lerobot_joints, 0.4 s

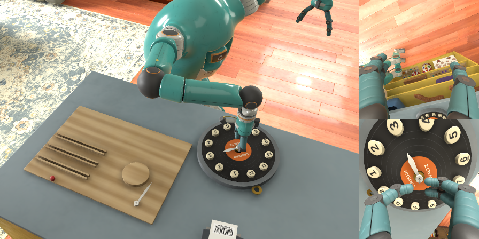R joints 123 83 -90 101 -73 84 90, 519 -287 72, -1 3 -100, -68 74 3, 20, tips 0 -19 129, 12 18 130, -12 18 130. L joints 138 112 -84 119 -65 105 39, 370 382 186, 0 0 -100, 100 -2 0, 126, tips 0 75 145, 12 -74 147, -12 -74 146. Torso joints 372. Base. Camera 870 -916 986, -48 45 -75, 69 73 0
{"right_j1.pos": 123.4, "right_j2.pos": 82.9, "right_j3.pos": -90.0, "right_j4.pos": 100.6, "right_j5.pos": -72.9, "right_j6.pos": 84.5, "right_j7.pos": 90.4, "right_grip.pos": 16, "right_thumb_x.pos": 0.0, "right_thumb_y.pos": -19.1, "right_thumb_z.pos": 129.1, "right_index_x.pos": 11.5, "right_index_y.pos": 17.7, "right_index_z.pos": 130.4, "right_middle_x.pos": -11.5, "right_middle_y.pos": 18.2, "right_middle_z.pos": 130.3, "left_j1.pos": 137.5, "left_j2.pos": 111.9, "left_j3.pos": -83.7, "left_j4.pos": 119.3, "left_j5.pos": -64.7, "left_j6.pos": 105.3, "left_j7.pos": 38.5, "left_grip.pos": 100, "left_thumb_x.pos": 0.0, "left_thumb_y.pos": 75.2, "left_thumb_z.pos": 145.3, "left_index_x.pos": 11.5, "left_index_y.pos": -74.1, "left_index_z.pos": 146.6, "left_middle_x.pos": -11.5, "left_middle_y.pos": -73.7, "left_middle_z.pos": 146.4, "t1.pos": 372.5, "forward.pos": 0.0, "left.pos": 0.0, "turn_left.pos": 0.0}

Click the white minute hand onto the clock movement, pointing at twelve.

{"right_j1.pos": 124.0, "right_j2.pos": 87.9, "right_j3.pos": -87.9, "right_j4.pos": 99.9, "right_j5.pos": -72.3, "right_j6.pos": 88.9, "right_j7.pos": 74.2, "right_grip.pos": 19, "right_thumb_x.pos": 0.0, "right_thumb_y.pos": -21.1, "right_thumb_z.pos": 129.1, "right_index_x.pos": 11.5, "right_index_y.pos": 20.7, "right_index_z.pos": 130.4, "right_middle_x.pos": -11.5, "right_middle_y.pos": 20.2, "right_middle_z.pos": 130.3, "left_j1.pos": 137.6, "left_j2.pos": 111.9, "left_j3.pos": -83.7, "left_j4.pos": 119.4, "left_j5.pos": -64.7, "left_j6.pos": 105.3, "left_j7.pos": 38.6, "left_grip.pos": 100, "left_thumb_x.pos": 0.0, "left_thumb_y.pos": 75.2, "left_thumb_z.pos": 145.3, "left_index_x.pos": 11.5, "left_index_y.pos": -73.3, "left_index_z.pos": 146.2, "left_middle_x.pos": -11.5, "left_middle_y.pos": -73.7, "left_middle_z.pos": 146.3, "t1.pos": 372.5, "forward.pos": 0.0, "left.pos": -0.1, "turn_left.pos": 0.0}
